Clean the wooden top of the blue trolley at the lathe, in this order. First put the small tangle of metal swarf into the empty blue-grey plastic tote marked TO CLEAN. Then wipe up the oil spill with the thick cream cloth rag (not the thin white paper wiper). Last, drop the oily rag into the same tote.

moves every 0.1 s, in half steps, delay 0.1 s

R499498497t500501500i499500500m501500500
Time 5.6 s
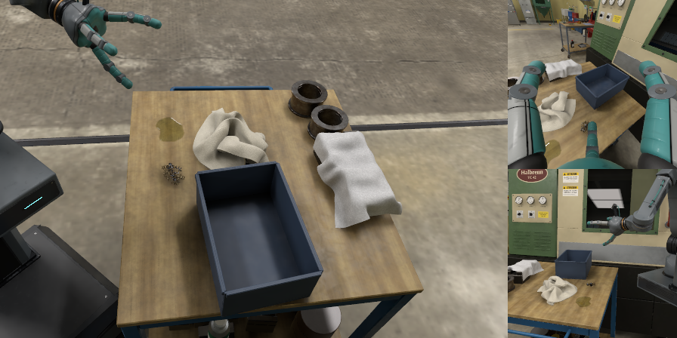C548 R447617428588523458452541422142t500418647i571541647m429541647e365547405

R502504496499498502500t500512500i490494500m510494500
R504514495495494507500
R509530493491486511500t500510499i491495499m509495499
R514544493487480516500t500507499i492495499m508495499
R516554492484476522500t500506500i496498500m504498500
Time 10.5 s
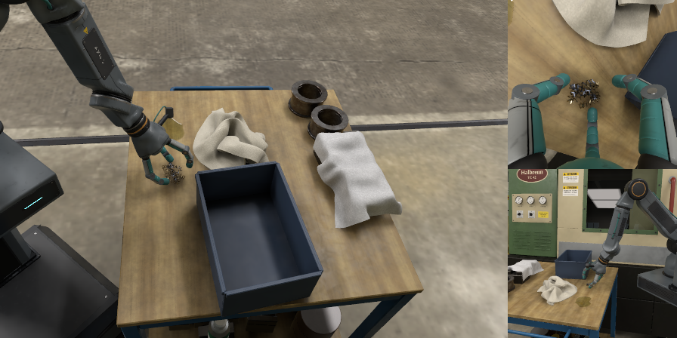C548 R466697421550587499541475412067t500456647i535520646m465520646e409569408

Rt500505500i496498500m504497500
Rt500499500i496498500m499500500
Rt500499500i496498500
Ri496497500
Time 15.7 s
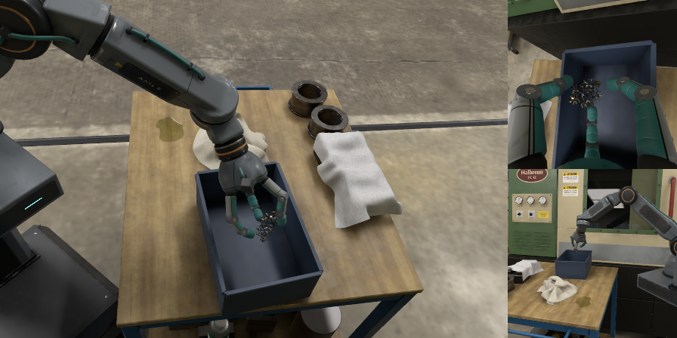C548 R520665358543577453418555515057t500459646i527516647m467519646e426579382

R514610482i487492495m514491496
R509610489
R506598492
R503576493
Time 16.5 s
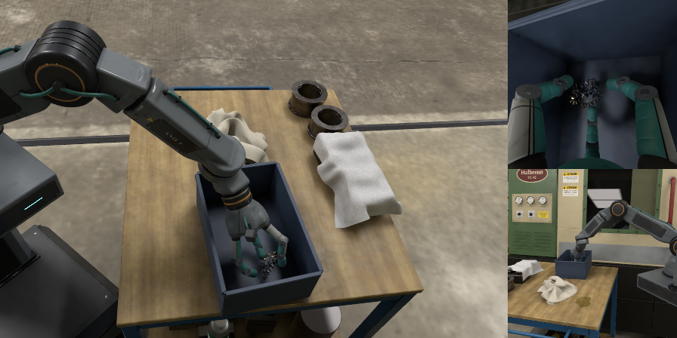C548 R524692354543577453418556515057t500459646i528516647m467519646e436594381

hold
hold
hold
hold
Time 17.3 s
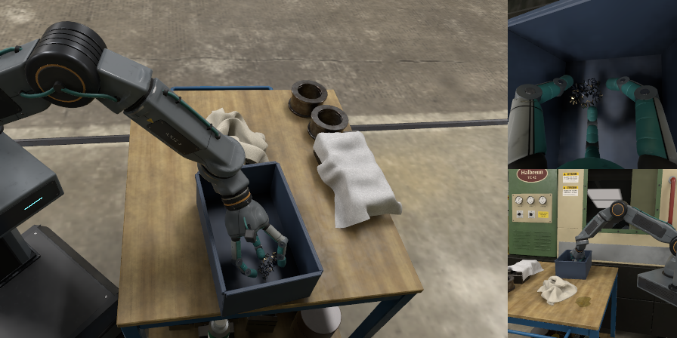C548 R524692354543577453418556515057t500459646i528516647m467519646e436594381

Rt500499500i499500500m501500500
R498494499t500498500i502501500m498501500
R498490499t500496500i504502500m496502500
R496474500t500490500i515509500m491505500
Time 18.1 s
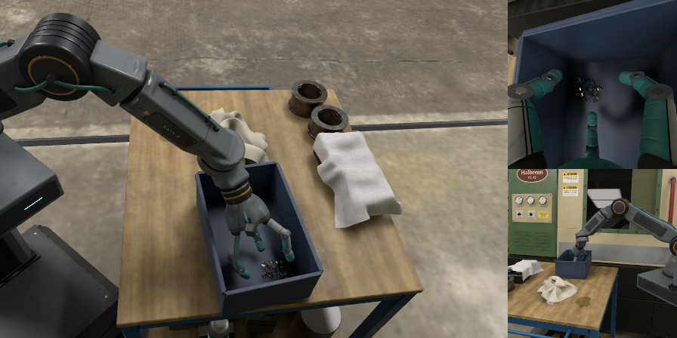C548 R523682355544576453418556515106t500438647i552530647m448530647e432587381

R484380534
R480390559503496499500
R475406581508490497500
R471434601510484496500
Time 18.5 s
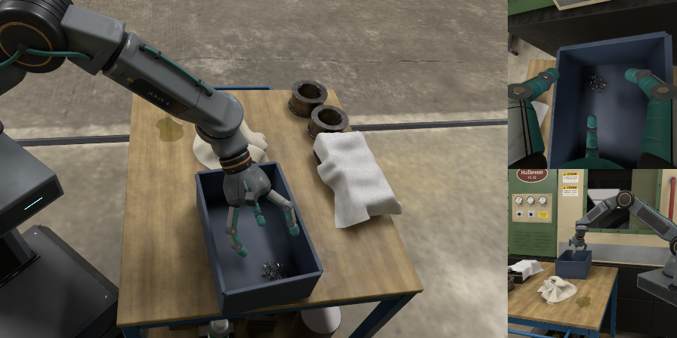C548 R521665361545577454418556514107t500438647i553531647m446531647e423576385

R469456615513482495500
R469480621513480495500
R469494626513480495500
R469500626513480495500
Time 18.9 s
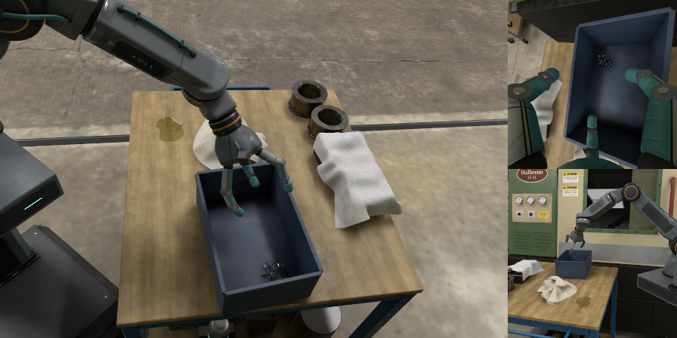C548 R516658384552578465419558509107t500438647i553531647m446531647e416570391

R471504627513482495500
R471504627513482495500
R471508627513480495500
R469510626513480495500
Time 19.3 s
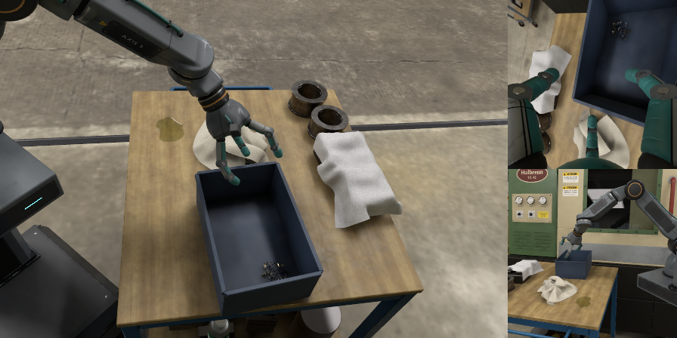C548 R512659403557578475420560505108t500438647i553531647m446531647e412568399

R469516626513480495500
R470522624513480495500
R470528624513480495500
R469534621513480495500
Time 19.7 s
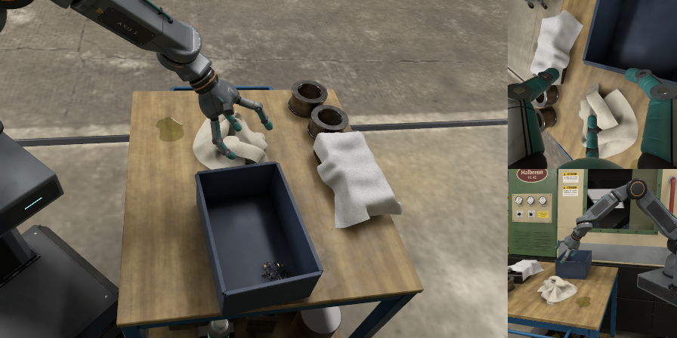C548 R508662425562577487422563500108t500438647i553531647m446531647e410569406

R470536620512480496500
R472538610510482496500
R474536598510484496500
R479528576509488495500
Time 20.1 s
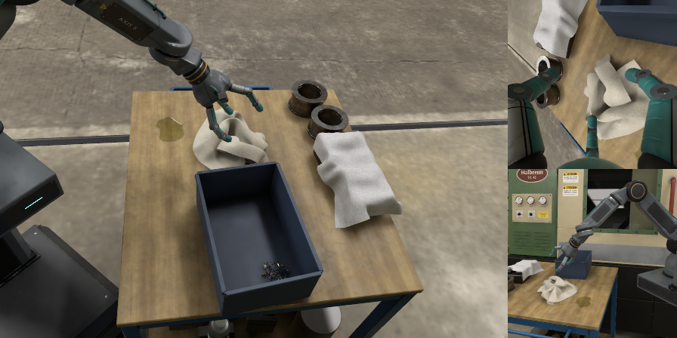C548 R504668445565576499424565496108t500438647i553531647m446531647e410572414

R485522552508490497500
R492510529
R497504512
hold
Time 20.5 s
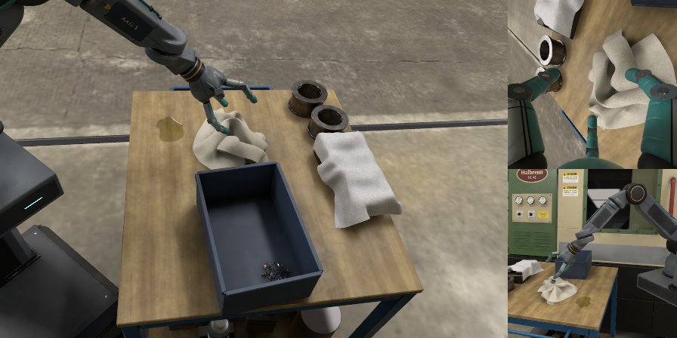C548 R502672454566575505425566494108t500438647i553531647m446531647e410574418

hold
hold
hold
hold
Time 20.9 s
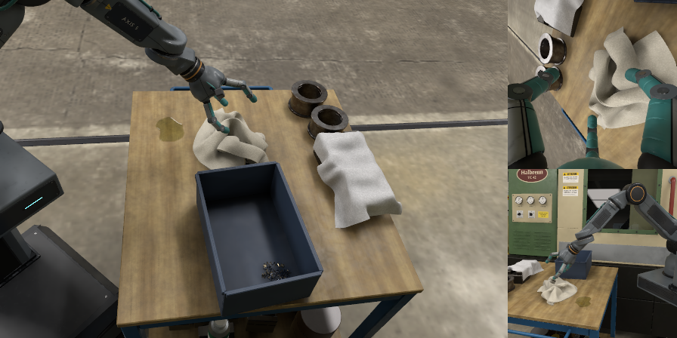C548 R502672455566575506426566494108t500438647i553531647m446531647e410574418

R499498497
R500498496
hold
hold
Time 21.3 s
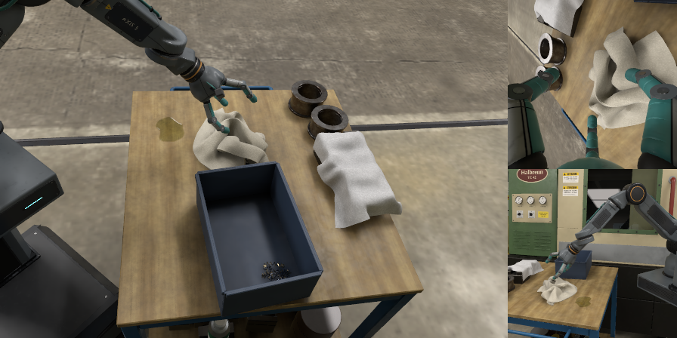C548 R502672454566575506426566494108t500438647i553531647m446531647e410574417

hold
R508514497t500506500i496498500m505498500
R516534494
R525560491500502500500i496498500m505498500
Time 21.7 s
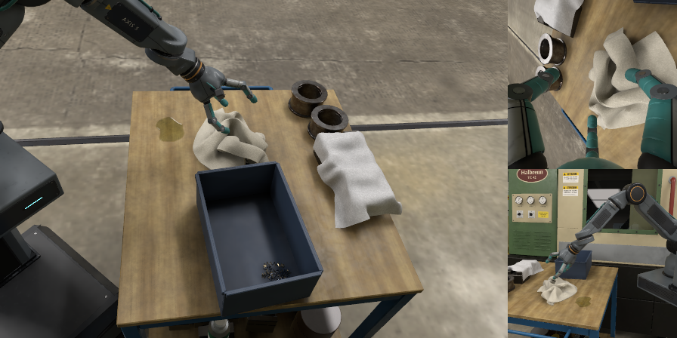C548 R503674454566575506425566494100t500442647i551530647m450529646e411576418

R529574488i496497500m504497500
R525584491498502499500i496497500m504497500
R520582493t500502500i496497500m504497500
R510570496t500503500i496498500m505498500
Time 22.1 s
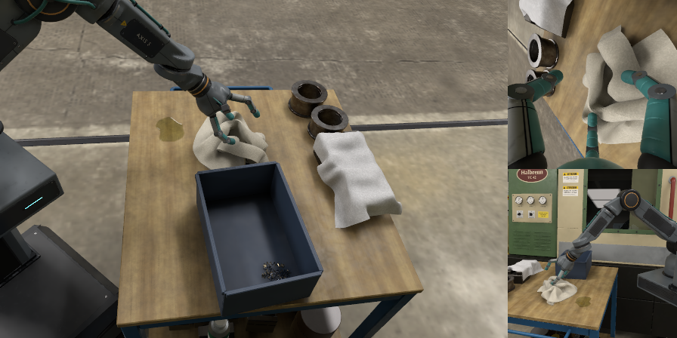C548 R507686453566575504425566495093t500444647i547527647m454527646e418585420

R506550496500500500500t500504500i496498500m505498500
R502528496i496498500m505498500
R501514498t500503500i496498500m505498500
Rt500504500i496498500m505498500
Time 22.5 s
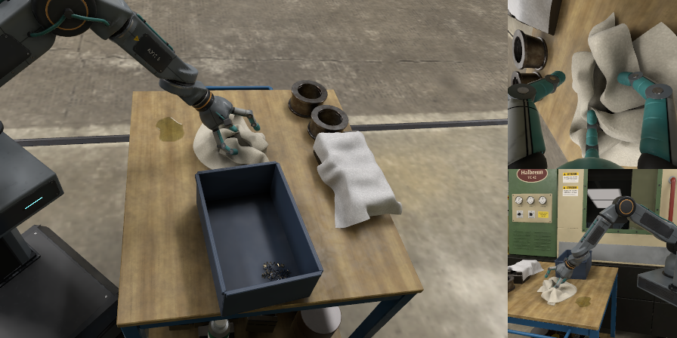C548 R508694452566575504425566495081t500448647i542524647m460522646e421590421

R499504497t500504500i495498500
Rt500505500i495498500m505499501
R499502497t500505500i495498500m505499501
R499502497t500505500i495498500m505499500
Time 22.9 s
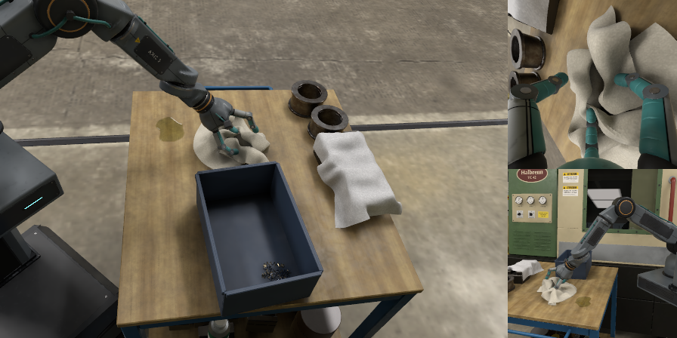C548 R508695452566575504425566495072t500453647i538522647m464519646e421590421

Rt500505500i495498500m505499500
R499502497t500505500i495498500m506499500
R499502497t500505500i495498500
R499504497t500506500i495498500m505500500
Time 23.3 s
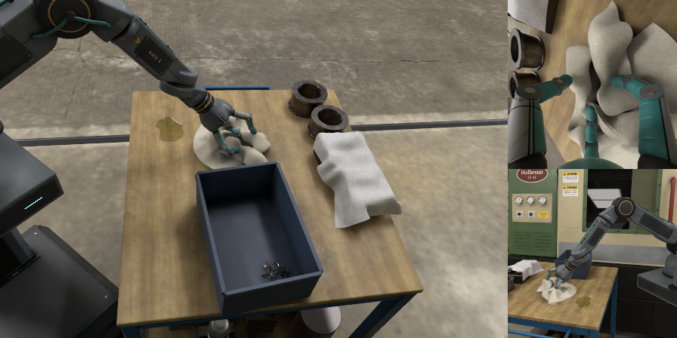C548 R508695452566575504425566495060t500459647i534519647m468516646e421590421

Rt500506500i495498500m505500500
Rt500506500i495498500m505500500
R501502498t500506500i495498500m505500500
Rt500506500i495498500m505500500
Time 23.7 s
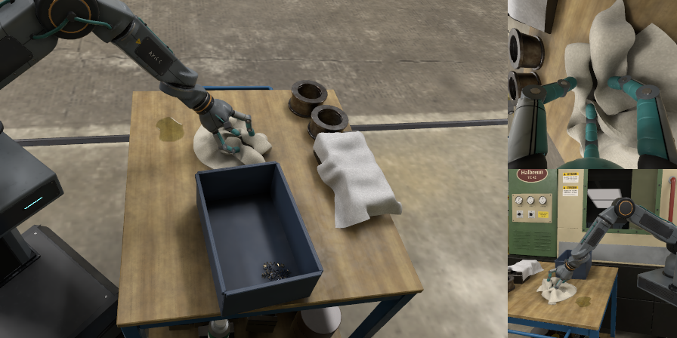C548 R508696452566575504425566495049t500467647i530517647m472513646e422591422

R501504498t500506500i495498500
Rt500506500i494498500m505500501
R499504497t500506499i494498499m501502500
Rt500506499i494498499m500503500
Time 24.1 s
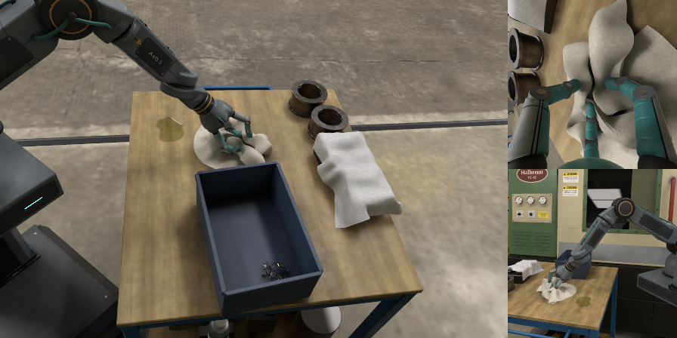C548 R508696452566575504425566495039t500474647i526514647m475511647e422591422

R499504497t500505500i494498500
Rt500504500i495498500
Rt500505500i494498499
Rt500506500i493497499
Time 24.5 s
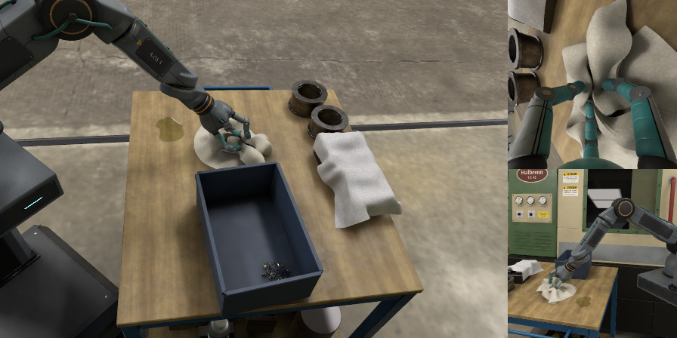C548 R508697452566575504425566495034t500479647i523512647m474511646e422591422

Rt500506500
Rt500506499
Rt500507499i493497499
Rt500507499i493497499
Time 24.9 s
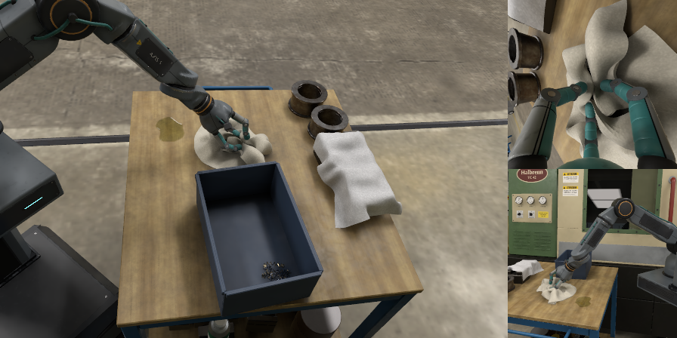C548 R508697452566575504425566495029t500483648i520510648m474511646e422591422

Rt500508496i489495495m509499498
Rt500522487i473485483m526489488
Rt500533477i462478468m539481474
Rt500533475i462478464m538481471
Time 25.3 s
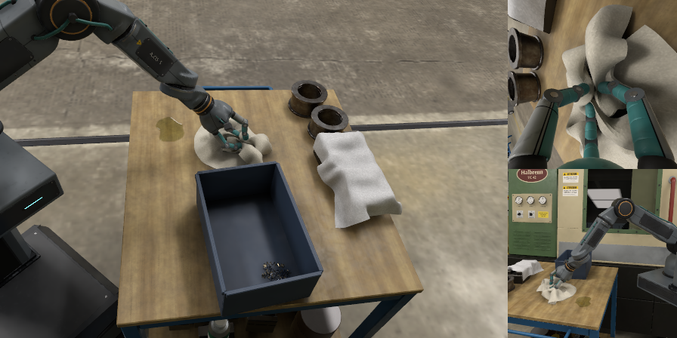C548 R508697452566575504425566495014t500489646i512508645m483509643e422591422

Rt500531477i466479467m530483476
R498500499
hold
hold
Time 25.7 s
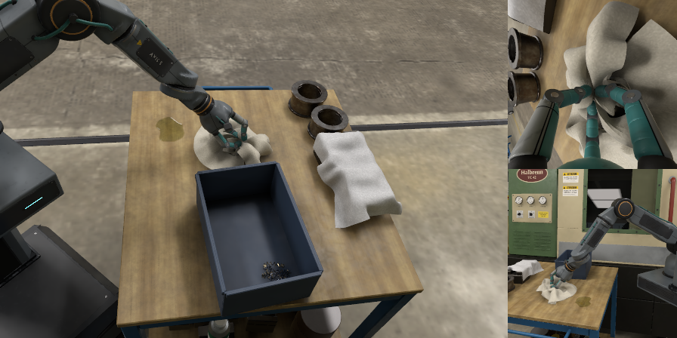C548 R509697452566575504425566494009t500490645i510508644m486508641e422591422

hold
hold
hold
R488502497
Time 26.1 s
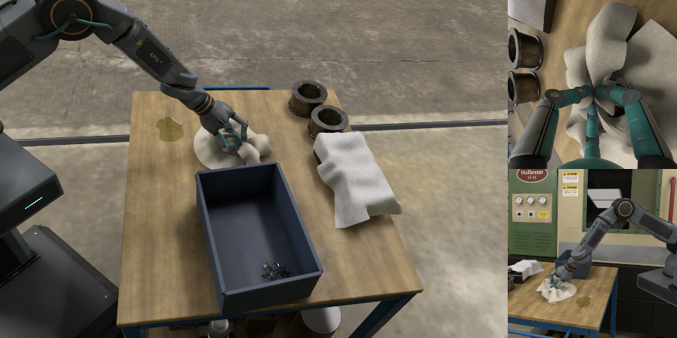C548 R509697452566575504425566494009t500490645i509508644m486508641e422591422

R474504496
R451504493
R431502489
R408502486501500503500
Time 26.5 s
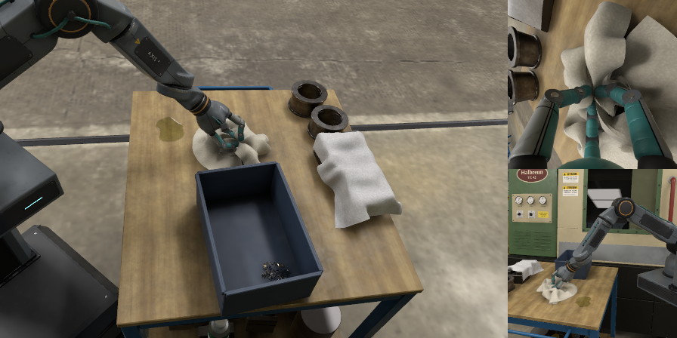C548 R502697452566575504426567494009t500490645i509508644m487507641e420589422

R388504482
R374504480500502504500
R361504479
R357504479i467479468
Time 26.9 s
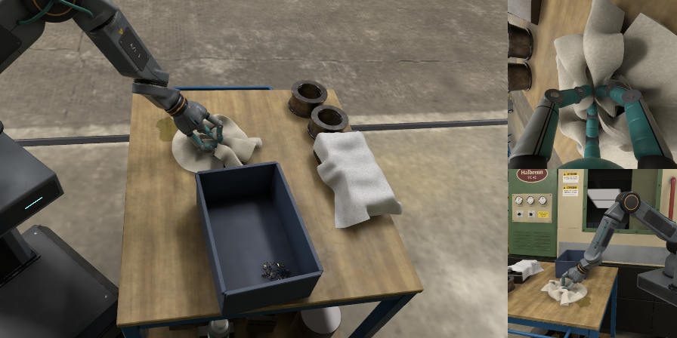C548 R486698449566575504425566495009t500490645i509508644m487507641e412581424

R353504478500500504500
R362504484
R372504494
R386506518
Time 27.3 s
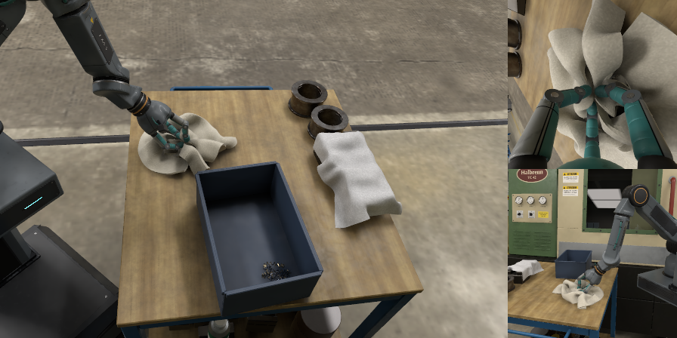C548 R463698447565576504424565495009t500490645i509507644m487507641e403575428

R400504543
R416504567
R434504585
R457504597
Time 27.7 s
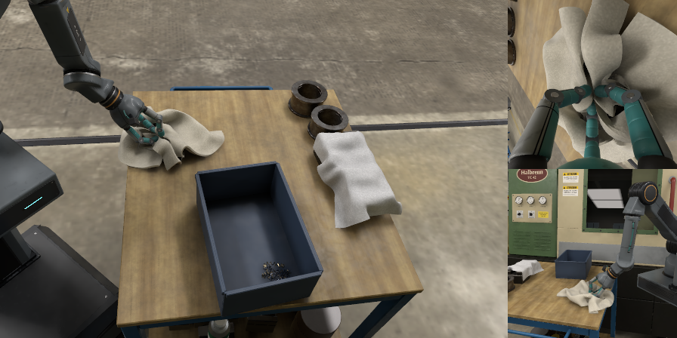C548 R447698455565576504424565495009t500490645i509507644m487507641e393575437

R482504605
R511504604
R541504595
R569502568
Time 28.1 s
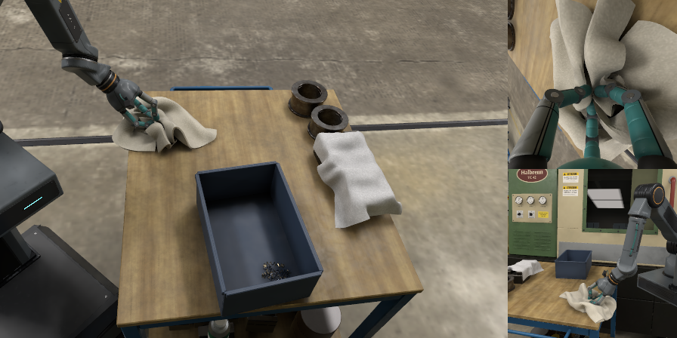C548 R446699474564576503424565495008t500490645i509507644m487507641e389579443

R592502534
R600502494
R596504458
R580504427
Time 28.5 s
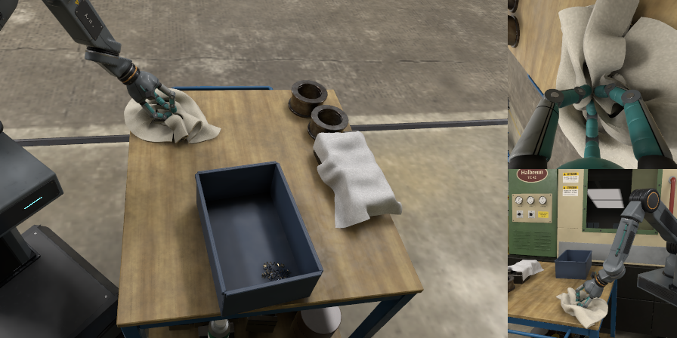C548 R459699477564577504423564495008t500490645i509507644m486507641e397583441

R561504406
R534504393
R508504388
R473504398
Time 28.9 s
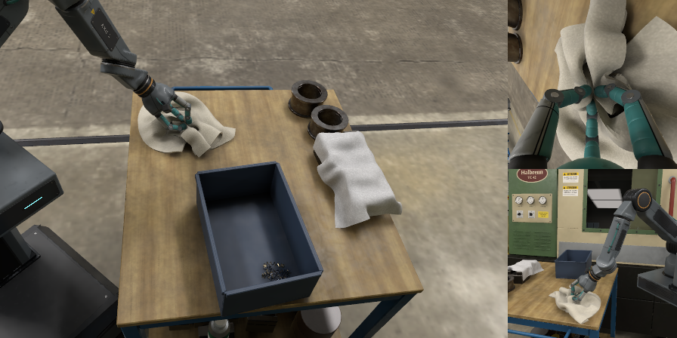C548 R468699460564576504424564495008t500490645i509507644m486507641e404580433

R441504417
R415506454
R404504497
R408504538
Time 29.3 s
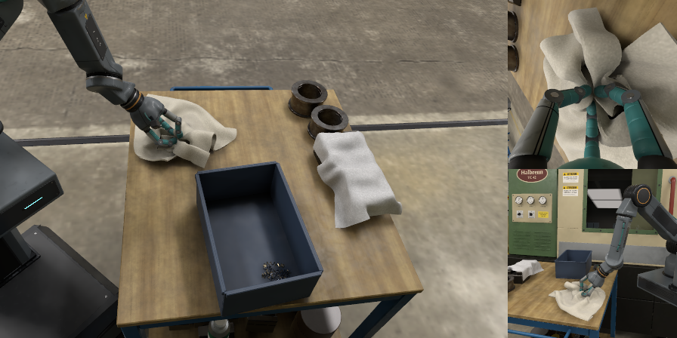C548 R459699451565576504424565495008t500490645i509507644m486507641e400576431

R425504571
R454504589
R484506602
R520504588
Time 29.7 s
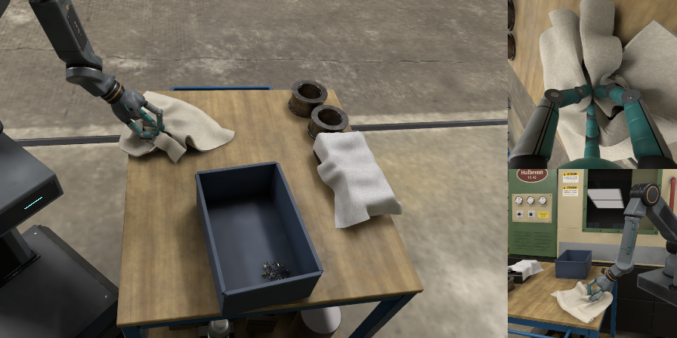C548 R448699462565576504424565495008t500490645i509507644m486507641e392577439

R555504566
R574504524
R580504484
R566504450
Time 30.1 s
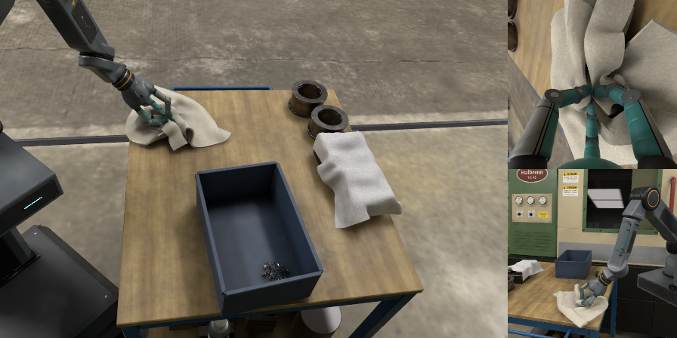C548 R458699471564577504424564495008t500490645i509507644m486507641e396581440

R548504427
R518504421
R487504423
R462504445
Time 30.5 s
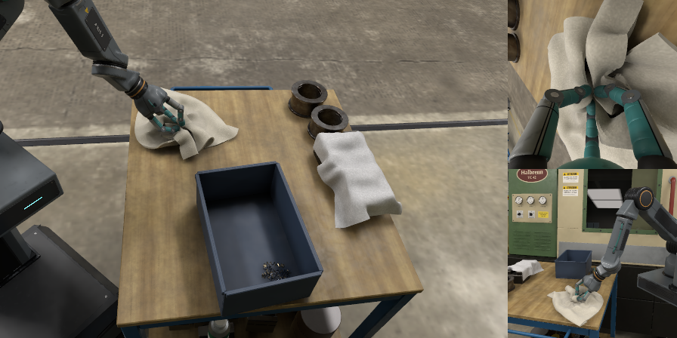C548 R463699461564576504424564495008t500490645i509507644m486507641e401579434

R445504475
R443504507
R450506531
R469506543
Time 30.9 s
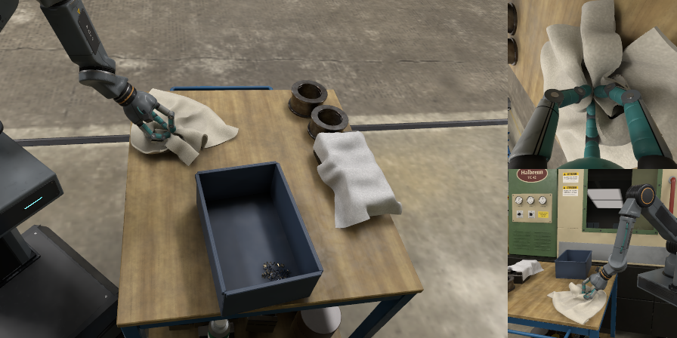C548 R455699458565576504424565495008t500490645i509507644m486507641e397577436

R487504551
R508504542
R524504530
R533504509
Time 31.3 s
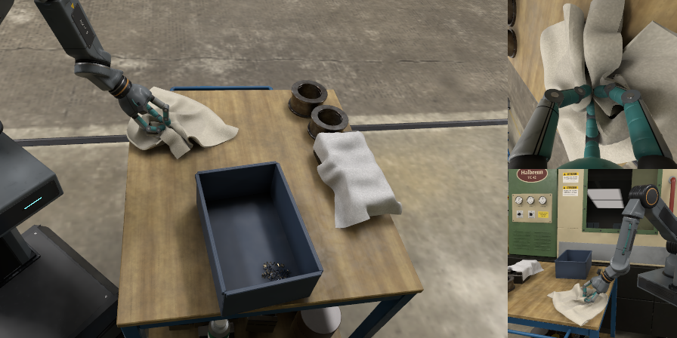C548 R453699466564576504424565495008t500490645i509507644m486507641e395579439

R534504490
R526504478
R517504475
R508504480
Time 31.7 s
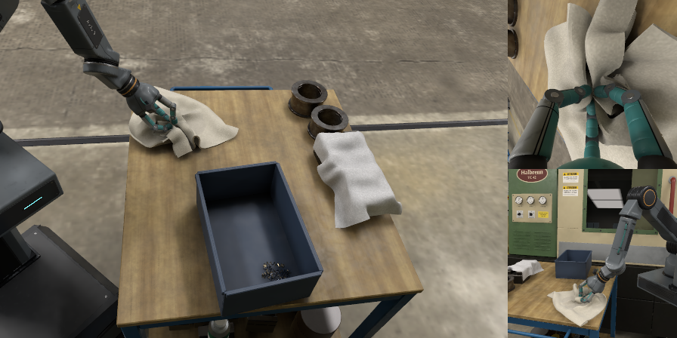C548 R458699465564577504424564495008t500490645i509507644m486507641e398579437

hold
hold
hold
R504486491500502500500
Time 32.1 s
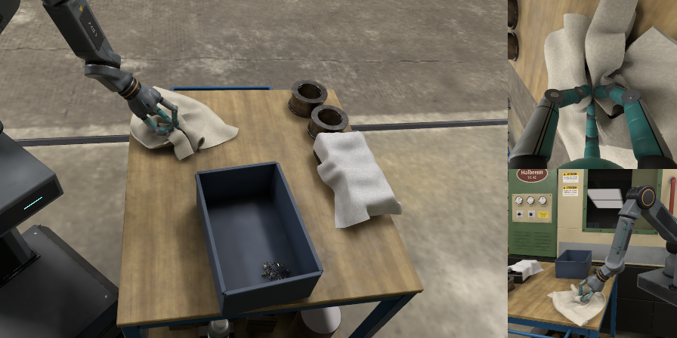C548 R459699463564576504424564495008t500490645i509507644m486507641e398579436

R509466484500504500500
R515434474500508500500
R520408467500510500500
R525392461500512500500m529484477
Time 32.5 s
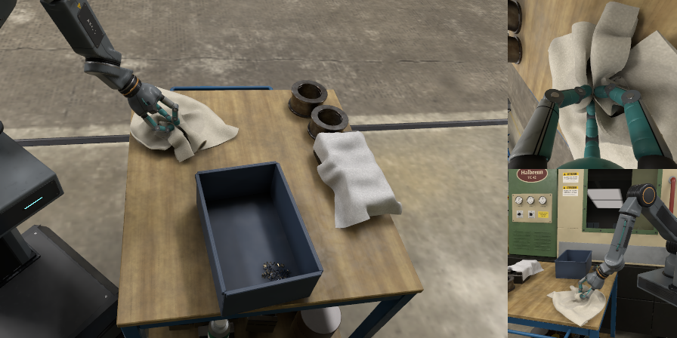C548 R460693461564576502424565497008t500490645i508508644m487507641e396573431

R530386454500514500500
R536384450500514500500
R538386444500514500500
R542390440500514500500
